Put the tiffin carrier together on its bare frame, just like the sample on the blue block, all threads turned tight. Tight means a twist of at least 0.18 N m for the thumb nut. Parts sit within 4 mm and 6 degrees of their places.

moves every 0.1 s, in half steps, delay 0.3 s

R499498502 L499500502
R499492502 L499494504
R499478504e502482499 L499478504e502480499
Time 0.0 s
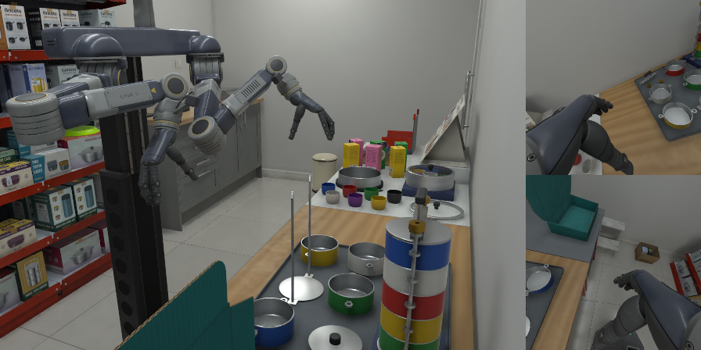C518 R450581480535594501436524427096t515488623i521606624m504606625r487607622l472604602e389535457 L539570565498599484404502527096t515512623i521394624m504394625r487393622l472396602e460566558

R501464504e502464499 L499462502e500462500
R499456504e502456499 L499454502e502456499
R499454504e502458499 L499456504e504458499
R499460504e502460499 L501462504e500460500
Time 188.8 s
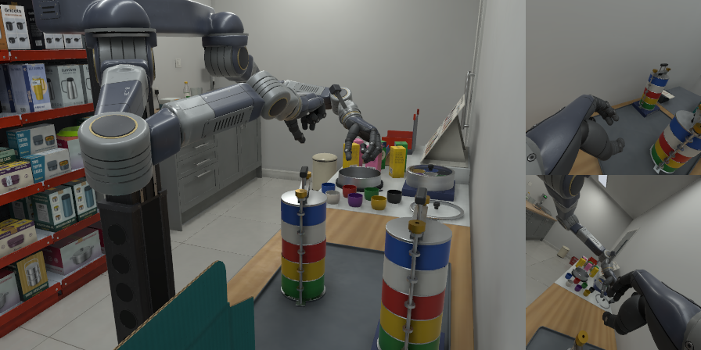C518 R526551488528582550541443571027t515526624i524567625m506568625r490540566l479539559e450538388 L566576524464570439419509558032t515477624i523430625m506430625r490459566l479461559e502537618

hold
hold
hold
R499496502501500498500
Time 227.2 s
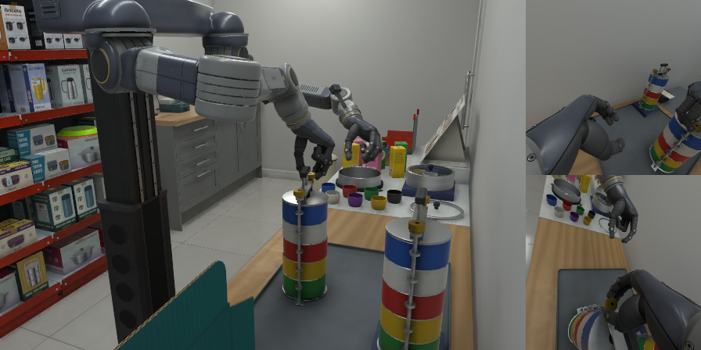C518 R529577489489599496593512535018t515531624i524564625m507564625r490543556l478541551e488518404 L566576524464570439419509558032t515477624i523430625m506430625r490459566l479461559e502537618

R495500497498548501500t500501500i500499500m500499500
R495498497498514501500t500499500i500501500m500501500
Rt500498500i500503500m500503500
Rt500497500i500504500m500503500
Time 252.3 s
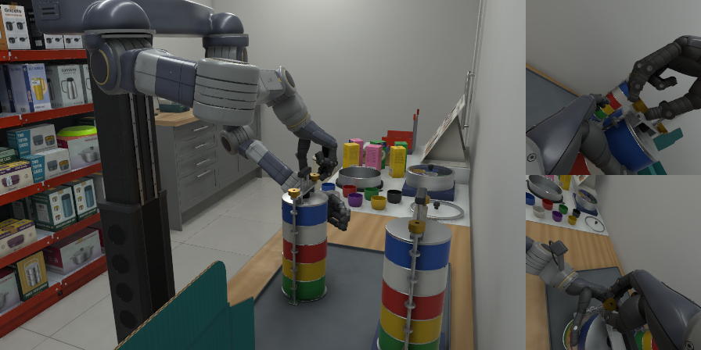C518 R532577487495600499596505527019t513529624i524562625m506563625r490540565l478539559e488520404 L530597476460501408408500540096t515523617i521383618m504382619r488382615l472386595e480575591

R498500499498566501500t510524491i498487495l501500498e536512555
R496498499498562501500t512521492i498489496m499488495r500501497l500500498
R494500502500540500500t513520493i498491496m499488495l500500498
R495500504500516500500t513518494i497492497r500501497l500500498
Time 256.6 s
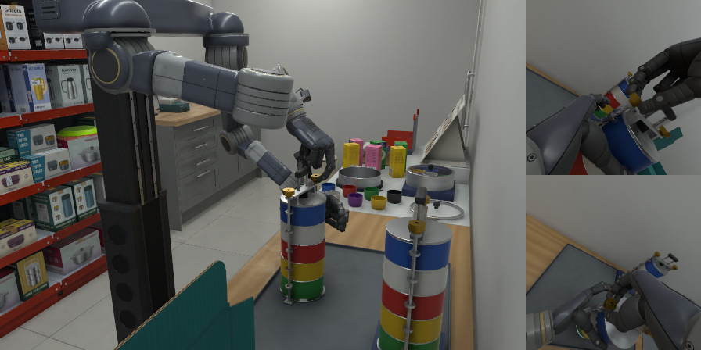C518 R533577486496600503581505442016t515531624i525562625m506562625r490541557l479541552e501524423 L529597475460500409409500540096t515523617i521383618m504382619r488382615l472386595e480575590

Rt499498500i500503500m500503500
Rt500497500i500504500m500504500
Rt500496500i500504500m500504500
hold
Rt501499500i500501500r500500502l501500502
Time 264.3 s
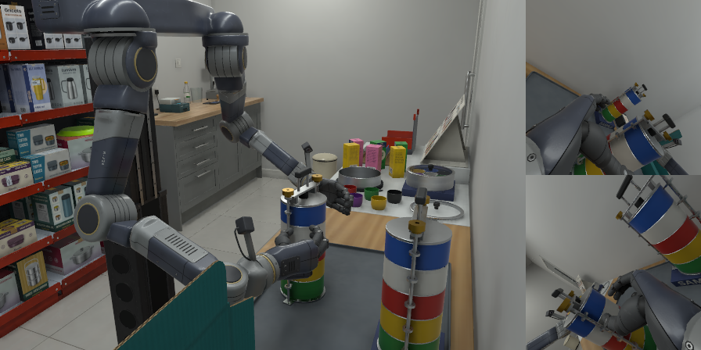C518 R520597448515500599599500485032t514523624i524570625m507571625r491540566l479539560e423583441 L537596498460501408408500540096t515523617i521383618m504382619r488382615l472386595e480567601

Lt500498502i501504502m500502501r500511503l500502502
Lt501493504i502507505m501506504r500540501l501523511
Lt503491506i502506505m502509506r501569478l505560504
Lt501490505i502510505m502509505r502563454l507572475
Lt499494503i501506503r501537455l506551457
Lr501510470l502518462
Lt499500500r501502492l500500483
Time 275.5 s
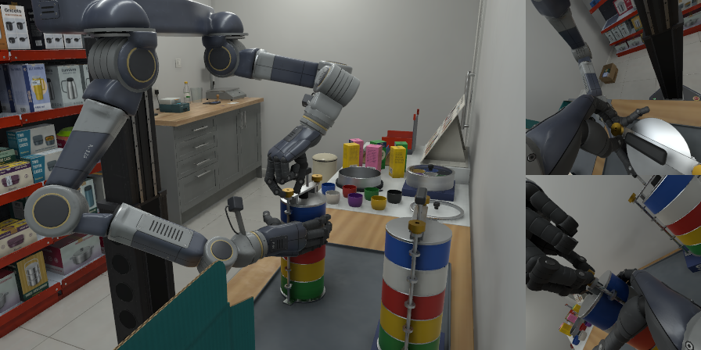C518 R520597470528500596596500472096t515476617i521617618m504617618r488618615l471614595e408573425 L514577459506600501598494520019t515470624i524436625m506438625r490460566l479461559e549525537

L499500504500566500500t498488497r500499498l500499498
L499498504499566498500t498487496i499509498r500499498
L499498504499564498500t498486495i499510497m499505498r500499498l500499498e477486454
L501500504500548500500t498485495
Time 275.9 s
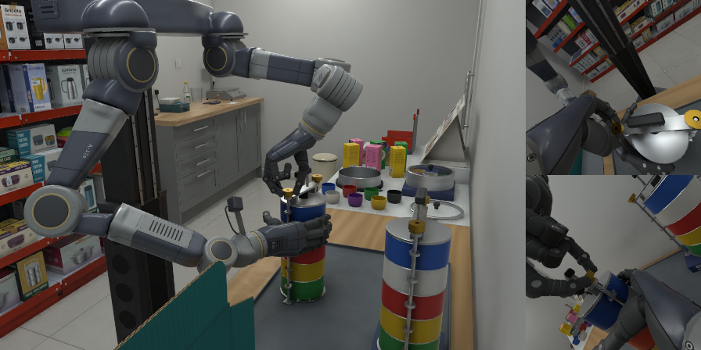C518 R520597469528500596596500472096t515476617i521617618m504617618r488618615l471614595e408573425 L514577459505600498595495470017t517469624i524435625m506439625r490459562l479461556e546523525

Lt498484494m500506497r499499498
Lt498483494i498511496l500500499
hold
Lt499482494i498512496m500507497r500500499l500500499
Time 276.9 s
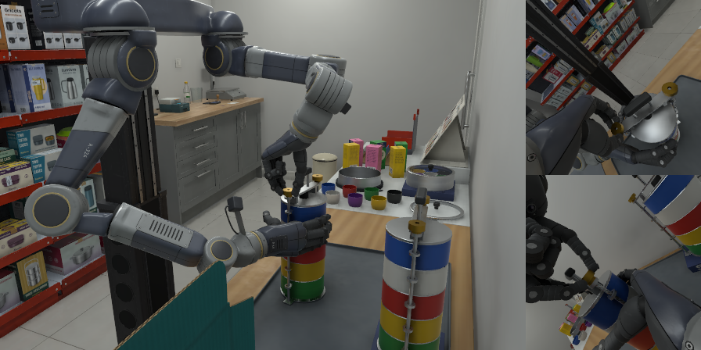C518 R520597470528500596596500472096t515476617i521617618m504617618r488618615l471614595e408573426 L514577459504600496576495435018t517469624i524435625m506439625r490458559l478459553e541520515

hold
L499498502
hold
hold
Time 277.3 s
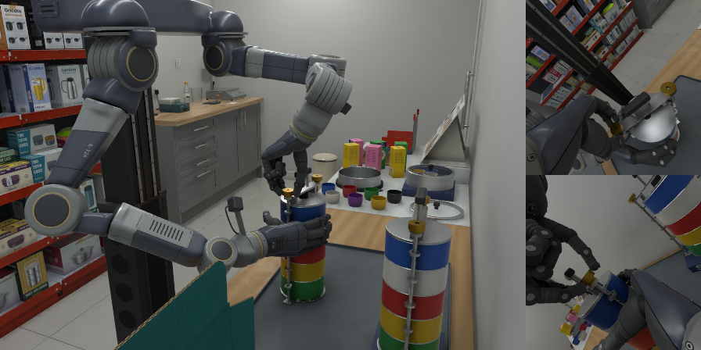C518 R520597470528500596596500472096t515476617i521617618m504617618r488618615l471614595e408573426 L514577459504600496576495435023t517472624i524432625m506435625r490458560l478459554e541521515

L499498502500494500500i500501500
L499496502500462500500t500501500i500499500m500498500e515500525
L499492504499428498500
L502486506499414498500t499502500m500496500r500500502l500500501
L499484504498412501500t499502500i500499500r500502503l501502503e528512573
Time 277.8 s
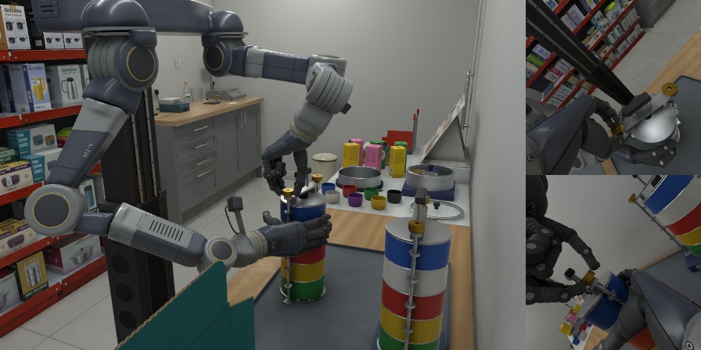C518 R520597470528500596596500472096t515476617i521617618m504617618r488618615l471614595e408573426 L514577459504600497579495439023t517472624i524433625m506435625r490458560l478459554e541521515

L496488501498412501500t499502500r500502504l501501504e524508572
L494494500498420501500t499497500i500504500m500504500r500501505l501501504e518508566
L496508501501450502500i500505500m500509500
L501520504i500505500m500504500
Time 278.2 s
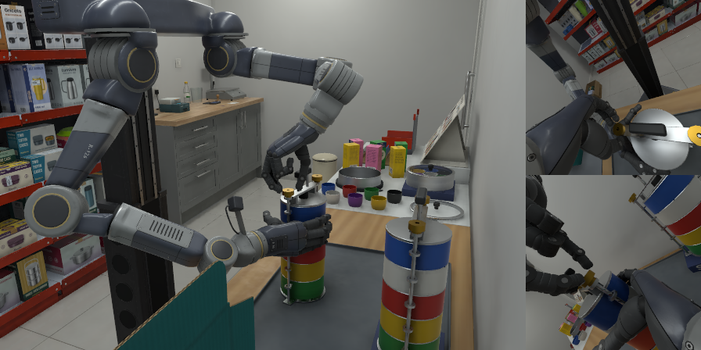C518 R520597470528500596596500472096t515476617i521617618m504617618r488618615l471614595e408573425 L515574459506600500600494500028t516474624i524431625m506432625r490459562l478460556e547522529

L501516504500498500500t500497500i500505500m500504500
L499506502500504500500t500501500i500505500m500499500
L499500502500528500500t501491498i499505499m500505499r500500499l500500499e496494476
L499500504499554498500t502481494i498508497m500509496r500500497l500500497
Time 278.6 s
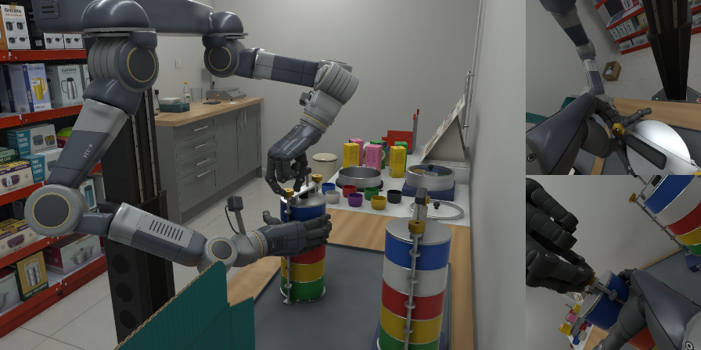C518 R520597470528500596596500472096t515476617i521617618m504617618r488618615l471614595e408573425 L514576459505600502595494530021t515472624i524436626m506437625r490460566l479461559e550525538

L499500502499564498500l501500497
L499500502500566500500t501482494i499510496r500500497e482488443
L499498504500566500500t500480493i499513496m499508497r500500497l501499498
L499498504500566500500t499477492i498514495m499509496l501500498
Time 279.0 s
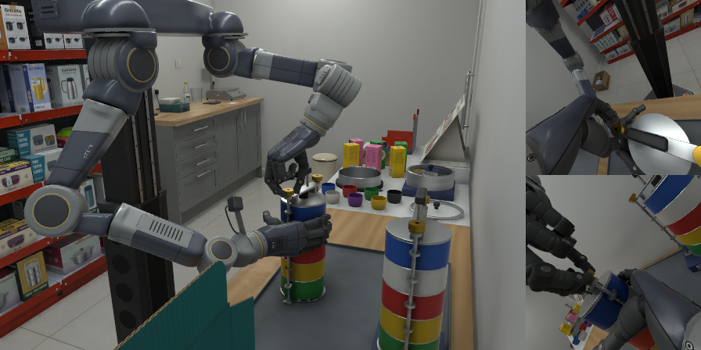C518 R520597470528500596596500472096t515476617i521617618m504617618r488618615l471614595e408573425 L514577459506600500600494504017t517470624i523436626m506440624r490460564l478461558e548524533

L499498504500566500500t499475490i498516494m499510495r500500497l500500498e477484446
L501498504500562500500r500500497l500500498
L501498502500538500500i498515495m500509496l500500498
Lt499476491r500499497l500499498
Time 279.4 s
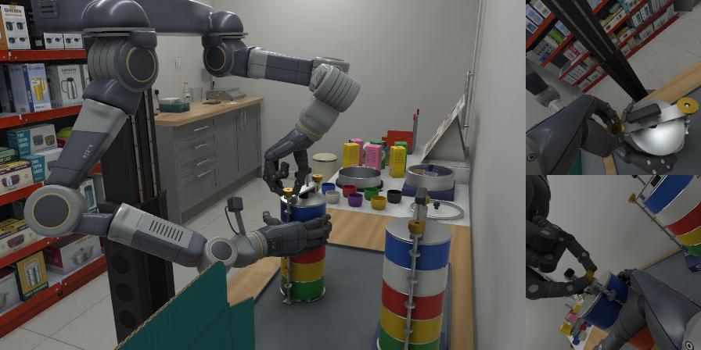C518 R520597470528500596596500472096t515476617i521617618m504617618r488618615l471614595e408573426 L514577459505600497589495455016t517469624i523436625m506440624r490460561l479460555e544522521

hold
Lt498478491l500499499
Lt498483494i499511496m500507497
Lt499494498i500504499m500502499
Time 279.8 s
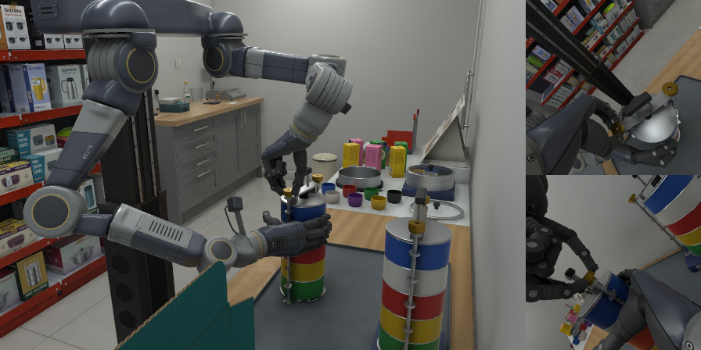C518 R520597470528500596596500472096t515476617i521617618m504617618r488618615l471614595e408573425 L514577459504600497576495435015t517468624i523436625m506440624r490460558l479460552e541520515

Lt500501500i500499500m500499500r500500501l500501501
Lt500502500i500498500m500498500
Lt500503500i500497500m500497500
Lt500503500
L499500504i500498500m500498500
hold
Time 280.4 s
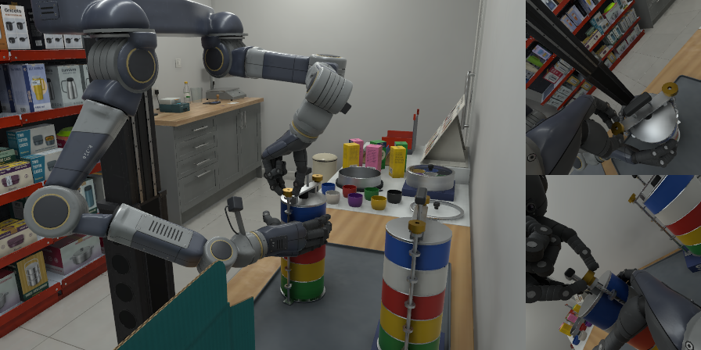C518 R520597470528500596596500472096t515476617i521617618m504617618r488618615l471614595e408573425 L514576459504600497576495436020t517470624i523433626m506438625r490459558l478460553e541520515

Li500501500
hold
Lm500500499
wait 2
L499496504499464498500t499502500i500498500m500497501r500500502l501500502
L499492504499426498500m500496502r500500504l501501504e528510557
L501486504498414501500l500501503e532508570
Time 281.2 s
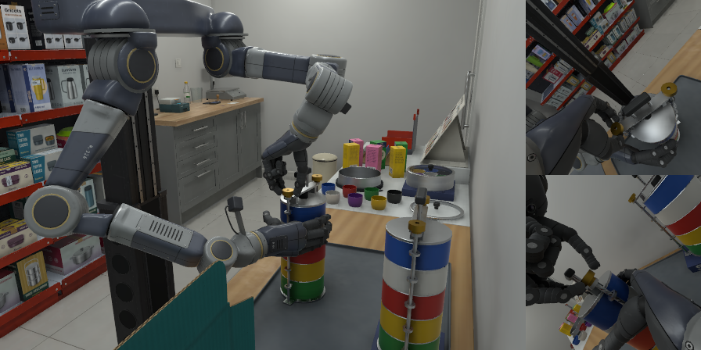C518 R520597470528500596596500472096t515476617i521617618m504617618r488618615l471614595e408573425 L514577459504600497576495436024t517473624i523432626m506435624r490459558l478460553e541520515

L501484504499414502500t499501501e528508573
L496488501501412502500m501499500r500500502l500500502e523508570
L494494500500418500500t499497501i500505500m501505500r500500504l501500504e518508568
L496508501500450500500t499495500i500506500
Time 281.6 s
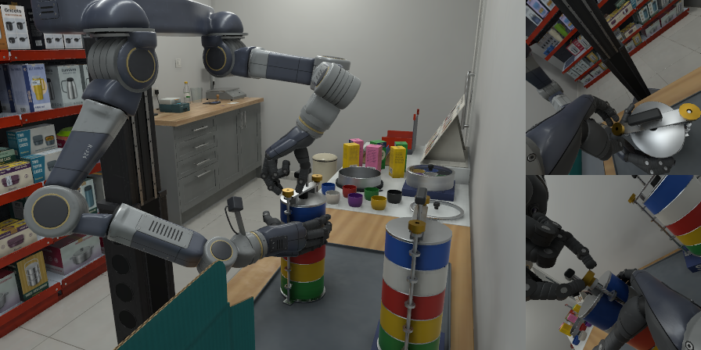C518 R520597469528500596596500472096t515476617i521617618m504617618r488618615l471614595e408573425 L514576459506600498594494467028t516475624i523431626m506432625r490459561l479461555e546522525

L501520504t499494500i500506500m500506500
L501516504t500494500i500506500m500506500
L499506504500506500500t500499499i500501499m500501499
L499502504500528500500t502489497i499506498m499505498r500500499l500500498
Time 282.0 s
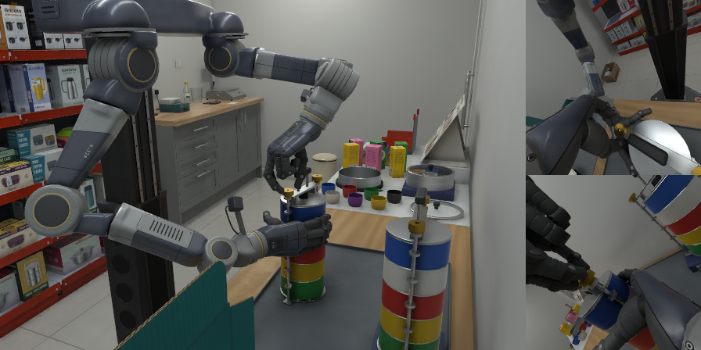C518 R520597470528500596596500472096t515476617i521617618m504617618r488618615l471614595e408573425 L514574459505600502595494529024t515473625i524434626m507435626r490460565l479461559e550524538

L501500504500554500500t503479492i498511496m499509495r500500497l500500497e489492453
L499500502500564500500t503475491i498514496m499511495l501500497
L499500502500566500500t501475490i498515495r500500497l501499497
L499500502499566498500i498516495r500500497e480484443
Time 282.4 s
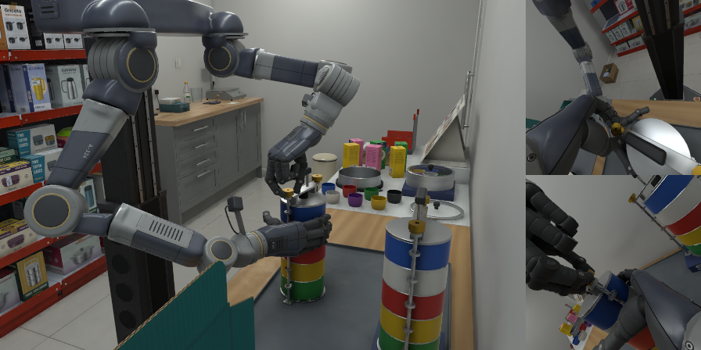C518 R520597470528500596596500472096t515476617i521617618m504617618r488618615l471614595e408573425 L514577459505600501598495521019t515470624i524436625m506438625r490459566l479461560e549525536

L499500504499566498500t499476491l500500498
L501498504500566500500t498477491i498517494r500500497l500500498
L501498504500560500500t496478492m501508497l500500498e478486456
L499498502499538498500t493480492i498517494m501506497r499500497l500499498
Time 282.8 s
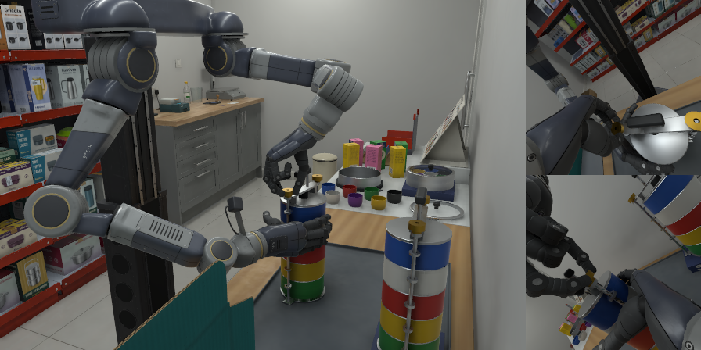C518 R520597469528500596596500472096t515476617i521617618m504617618r488618615l471614595e408573425 L514577459505600498596495472015t518468624i523435626m505440624r490459562l479460556e546523524

Ri500499500 Lt491481493i498516495m501505498l500499498
Lt490482493r500499498
Lt489482493i497515495m500504498l500499498
Rm500499501 Lt493487496i498512497m500503499r500499499l500499499
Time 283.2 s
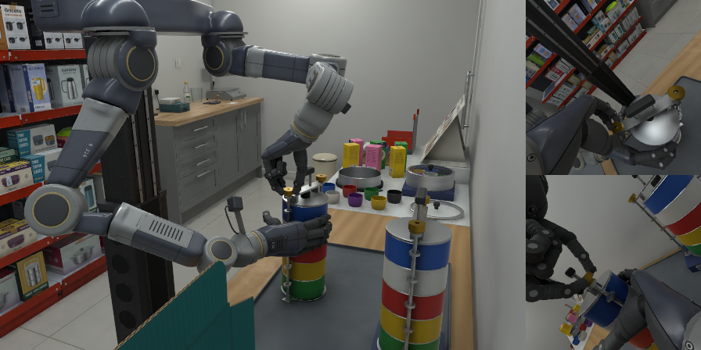C518 R520597469528500596596500472096t515476617i521618618m504618618r488618615l471614595e408572426 L514577459504600497576495436014t522467624i524435626m506442624r490460559l479460553e541520515

L500500500t497496499i499504499m500501500r499500500l500500501
Lt501501500i501500500m501500500r499501501
Ri500498500 Lt501502500i500498500m500498500r500501501l500501501
Ri500499500 Lt500503500i500498500m500497500
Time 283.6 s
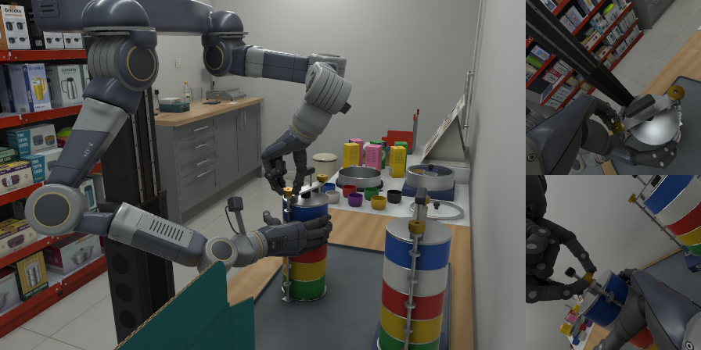C518 R520597470528500596596500472096t515476617i521617617m504618618r488618615l471614595e408572426 L514577460504600497576495435015t521467624i524434626m505441624r490459557l478459551e541520515

Lt499504500i500497500m500496500
Lt500503500i500498499m500496500
hold
Lm500498500
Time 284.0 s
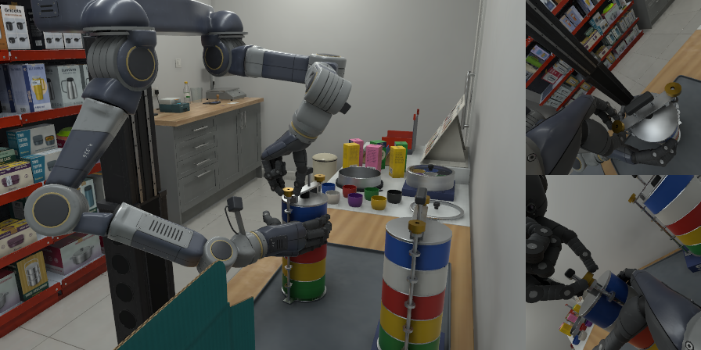C518 R520597470528500596596500472096t515476617i521616617m504617619r488618615l471614595e408572426 L514577459504600497576495435019t522469624i525431626m505439624r490460558l478460553e541520514

Li500501500
hold
hold
R503500503 L500492508498456501500t497502500i499500500m501495500r500500503l501500502
R505500505 L499486513499412502500t495503501i499500500m501494501r500500504e538514577
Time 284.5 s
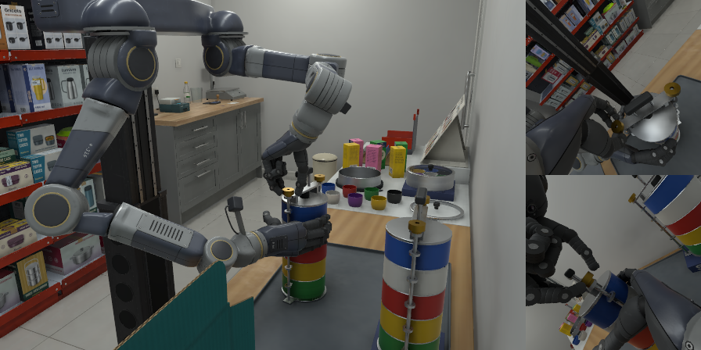C518 R520597470528500596596500472096t515476617i521616617m504617619r488618615l471614595e408572426 L515577459504600497576494435025t522472624i525430625m505435624r490460558l478460553e541520515

L501484510499398502500t494503501m501496501l501501505e538510585
L500486506500406500500t495498500i499505500m500503501r500500506l500501506e528510581
Ri500501500 L497502503501442502500t497495500i500511500m500510500e514512550
R496498501 L497518503t499494500i500506500m500507500
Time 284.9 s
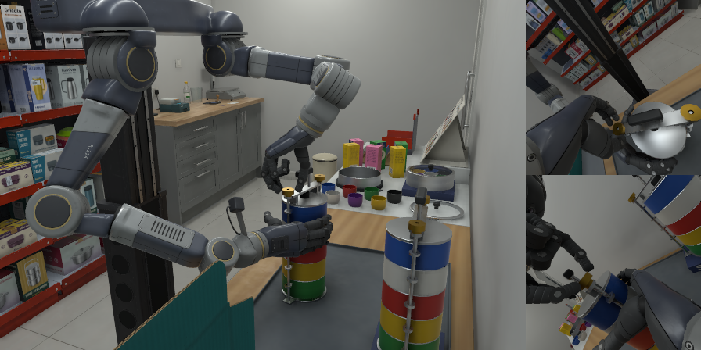C518 R521597470528500596596500472096t515476617i521616617m504617619r488618615l471614595e409573426 L515575460505600498596494473029t519474624i524430626m506431625r490460561l479460554e545521523

L496516501500498500500t500495500i500506500m500505500
L500506500499504498500t500496499i499504499m500502499
L501502502500524500500t501485495i498509497m500507497r500500498l501500498
L501502504500544500500t502475491i498513495m499511495r500500497
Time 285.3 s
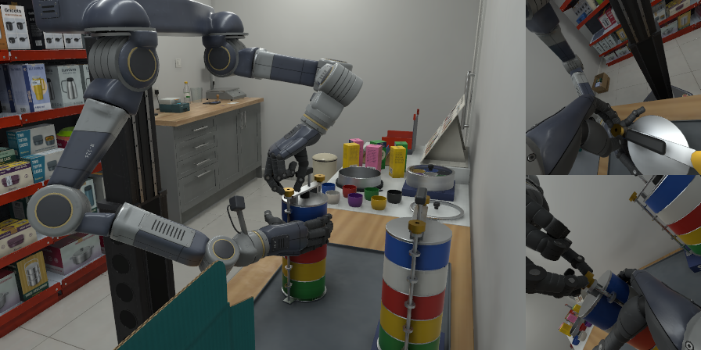C518 R521597470528500596596500472096t515476617i521617617m504617619r488618615l471614595e408573426 L514576461505600500600495508020t515472625i524437626m506437626r490460566l478461560e549524534

L501500502500552500500l501500497e485492454
L501500502500554500500i498514495r500500497l501500497
L499500502499556498500t499478492i497515495r500500497e484484455
L499498502499556498500t497479492i497515495l501500498
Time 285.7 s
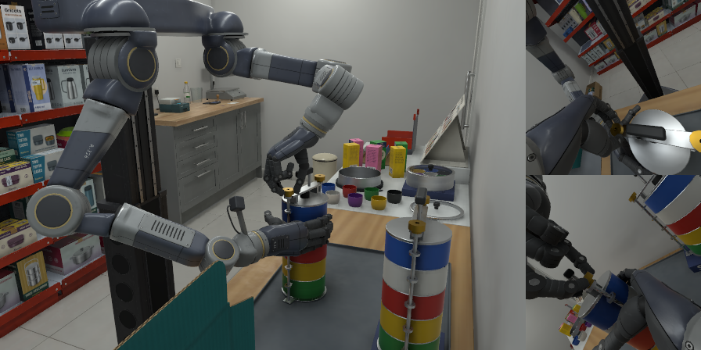C518 R521597470528500596596500472096t515476617i521617617m504617619r488618615l471614595e408573426 L515577461505600499599495485017t517469624i524437626m506439625r490460564l479461558e547524530

L499500502500554500500t495480493m501507497r500500497l500500498
L499500502500550500500
L501498502500530500500t492481493m501505498r500499497l500500498
L501500502500510500500t491482493m501504498l500499498
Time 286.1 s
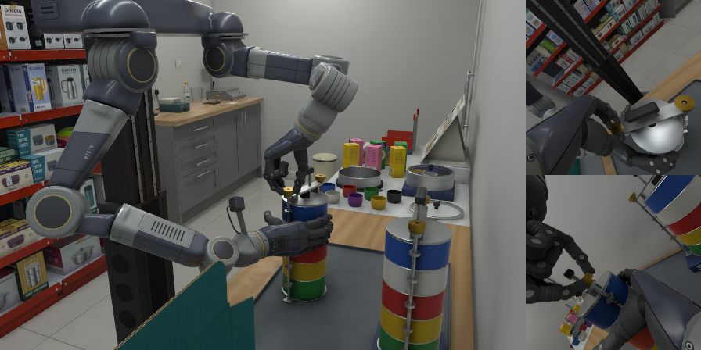C518 R521597470528500596596500472096t515476617i521617617m504617619r488618615l471614595e408573426 L514577460504600497584495446014t521468624i524436626m505441624r490460561l479461555e544521520

Lt490483494i498515495r500499498
Lt490484494m501504498l500499498
Lt493485495i498514496m500503499
Lt496493498i498507498m500502499l500500499
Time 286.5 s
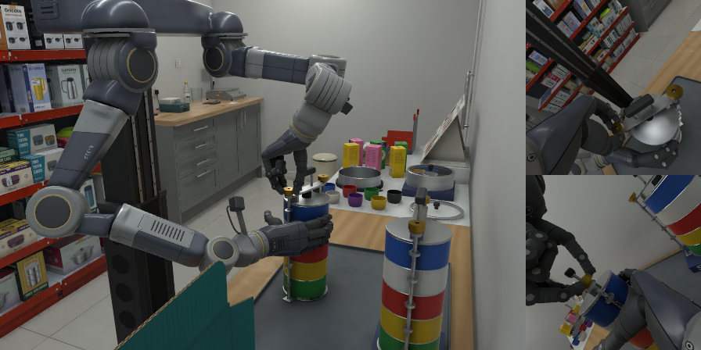C518 R521597470528500596596500472096t515476617i521617617m504617619r488618615l471614595e408573426 L514577460503600497573496432014t521468624i524436626m506441624r490459558l479460553e541521515

Rm500500499 Lt501500500i499500500m499500500r500500501l500500501
Lt501501500i499499500m500499500
Lt500503500i500498500m500497500
Lt500504500i500497500m501496500
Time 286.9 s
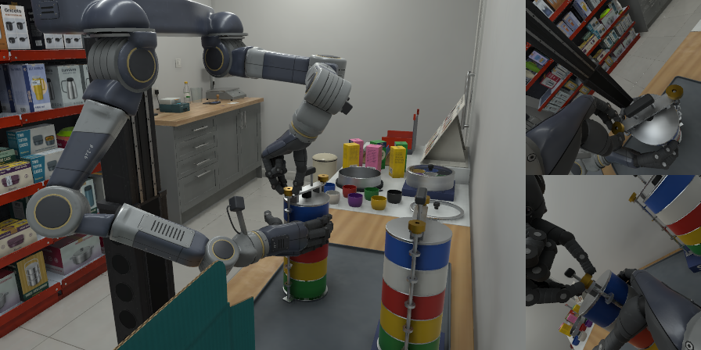C518 R521597470528500596596500472096t515476617i521617617m504617619r488618615l471614595e408573426 L514577461503600497573496432016t520468624i525435626m505441624r491459557l478460551e541521515

Rm500500501 Lm500496500
Li499498499m500496500
L499498504
hold
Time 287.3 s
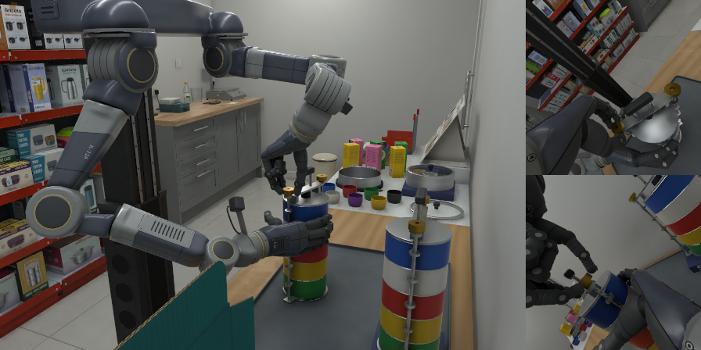C518 R521597470528500596596500472096t515476617i521617617m504617618r488618615l471614595e408573426 L514577460503600497573496432022t521472624i525431626m505437624r491459558l478460552e541521515

hold
Lm500501500
hold
Lt498502500i500499500m501498500r500500502l500500502
L499496504499474498500t496502500m501497501r500500503e511494518
L500490506499430498500t495502500i500501500m501497501r500500504l501501505
L500486508499404498500i500501500m500498501r500500502e535510575
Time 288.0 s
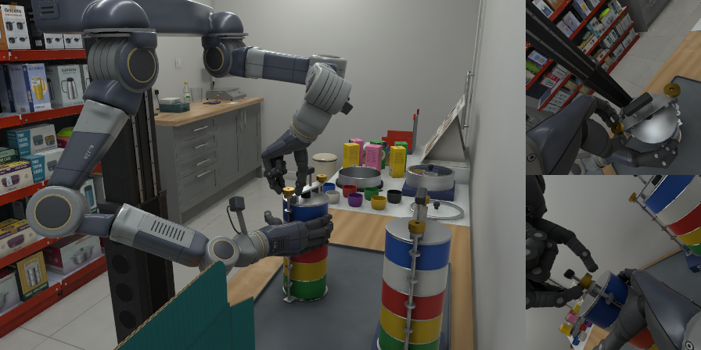C518 R521597470528500596596500472096t515476617i521617617m504617619r488618615l471614595e408573426 L515577460503600497573496432026t521473624i524430625m505435624r491459558l478460553e541521515

L500486506500400500500t497500500m500501500r499501505l500501504e532508580
L499494502498426501500t499492500i500509500m500505500l500500503
L499512502498468501500t499491500i500505500l500500502
L497518503t500496500i500506500m500505500
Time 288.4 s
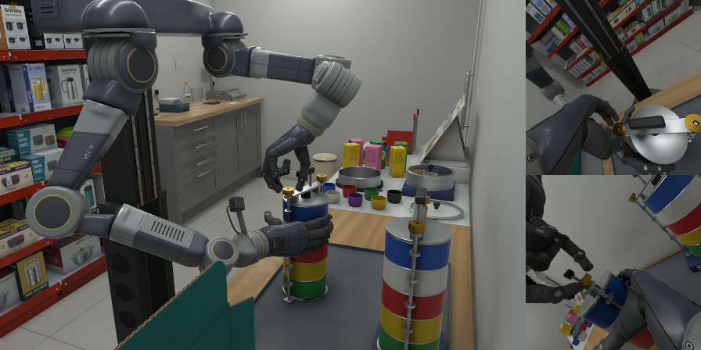C518 R521597470528500596596500472096t515476617i521617617m504617619r488618615l471614595e408573426 L515575461506600499598494479029t516475624i524430625m506432625r491459562l479461557e546521525

L498510501500500500500t500501500m500501500
L498504501500514500500t501489497i499507498m500505498r500500499l500500499
L499500502500538500500t502477492i498511496m500509496r500500497l501500497
L499500502500552500500t503470488i497515494m499512494e485490454
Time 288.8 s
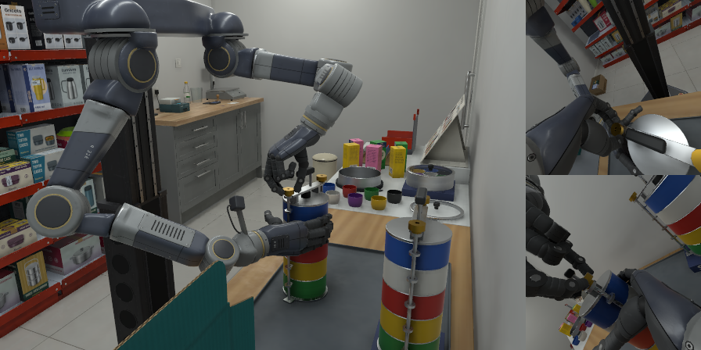C518 R521597470528500596596500472096t515476617i521617617m504617619r488618615l471614595e408573425 L515576461506600500600494503020t515471625i524436626m506436626r490460566l479461560e549524533

L499500502500554500500t502472489m499511495r500500497
L499498502500554500500t501476491i498515495m500509496r500500497l501500498
L499498504499554498500t500474489i498518494m500510496l501500498e483488459
L501500504499554498500m500508497r500500497l500500498
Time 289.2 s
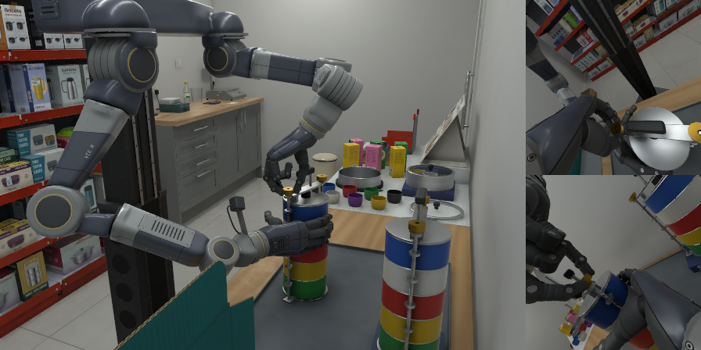C518 R521597470528500596596500472096t515476617i521617617m504617619r488618615l471614595e408573426 L515577461505600498596495474016t517468624i523436625m506439624r490460563l479461557e547523527

L501500502500554500500t497475490r500499497l500500498e481480460
L501500502500540500500t495476491i498518495m500506498l500500498
Ri500499500 L501500502499518498500t493477491i498519494m500505498r500499498l500499498
Lt492480492m501504498r500499498l500499498
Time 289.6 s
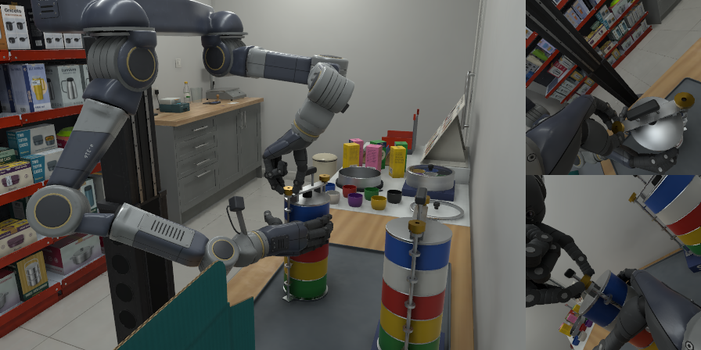C518 R521597470528500596596500472096t515476617i521617617m504618619r488618615l471614595e408573426 L514577461504600496578495437015t521467623i523434626m506441624r490460560l479461555e543521518

Lt491482493i497517495
Lt494485494i498516495m501504498
Lt496492497i499508498m500502499
Lt501500500i500501500m499500500r500500501l500500501
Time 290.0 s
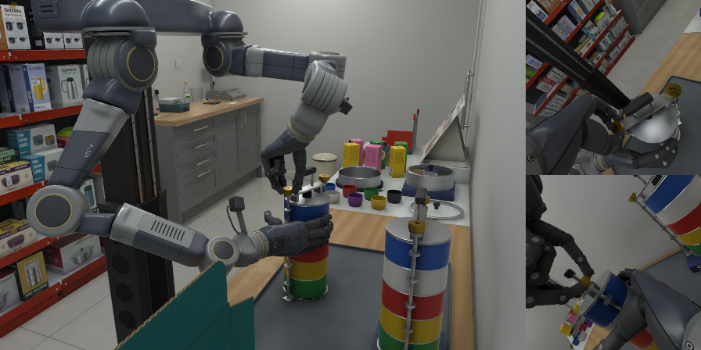C518 R521597470528500596596500472096t515476617i521617617m504618619r488618615l471614595e409573426 L515577461504600496569495428014t521466623i524434626m505441624r490459557l478460552e541519515

Lt500501500i499498500m500498500
Lt500502500i499497500m500497500
Lt499503500i500497499m500496500
Lt500504500i500497499m500496500
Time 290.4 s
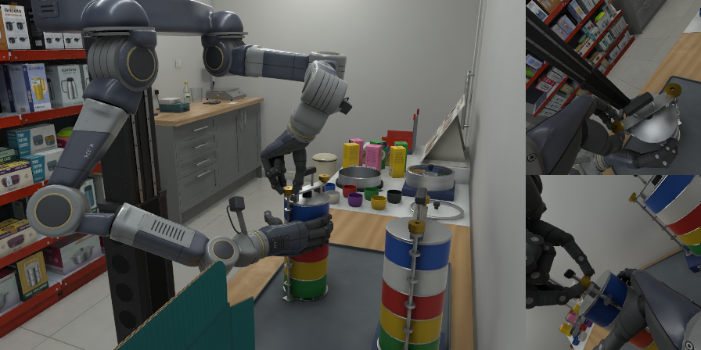C518 R521597470528500596596500472096t515476617i521617617m504618619r488618615l471614595e409573426 L514577461504600496569495428016t521467624i525432627m505440624r490459557l478460552e541519515

Lt500503500i500498500
Li500499500m500498500
L499498502
Li500501500e500494500
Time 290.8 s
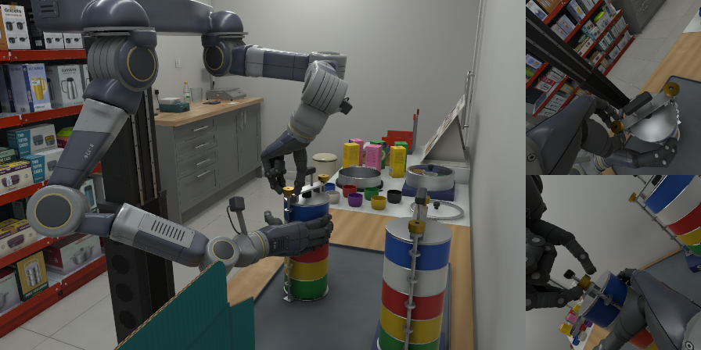C518 R521597470528500596596500472096t515476617i521617617m504618619r488618615l471614595e408573426 L515577461504600496569494428024t521471624i525429626m505436624r490459558l478460553e541519515

hold
hold
R506498490 L499472504t498503501i500499500m500497501r500500502l500500501e502480499
R510498476 L499446504498496501500t496504501i499500500m501496501r500502503l501502503e507450504
R500498461 L499434504493474506500t495504501r500501506e520454528
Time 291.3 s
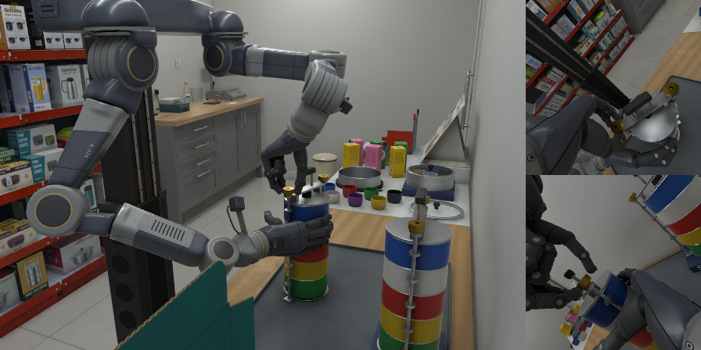C518 R521597470528500596596500472096t515476617i521617617m504618619r488618615l471614595e408573426 L515577461504600496569494428025t521472624i524429626m505434624r490459558l478460553e542518515

R485498446 L502434506491450513500t496503500l501502503e530480556
R478496434 L513444517488432518500i500501499m501499500l500500502e540498586
R474492426 L523460531489422522500r500500502l500500502e542514615
R466478428 L536482548493418527500r500500502e533544636
